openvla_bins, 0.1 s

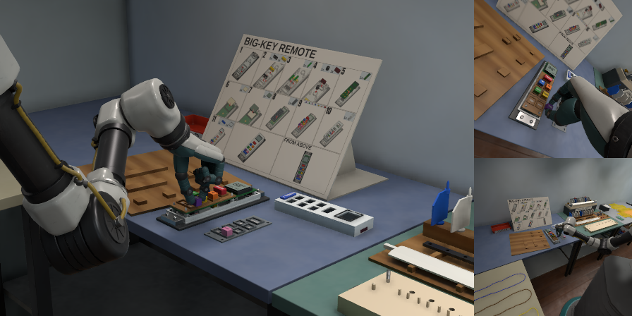R -74 69 1451, 1 94 33, 77 -22 60, 2, tips 15 34 125, 16 59 126, 7 44 70, -10 40 63, -21 39 57. Base. Camera 582, -1 -95 -32

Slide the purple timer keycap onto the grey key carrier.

136 134 122 128 128 127 1 128 128 128 128 128 128 128 128 128 128 128 128 128 128 128 128 128 128
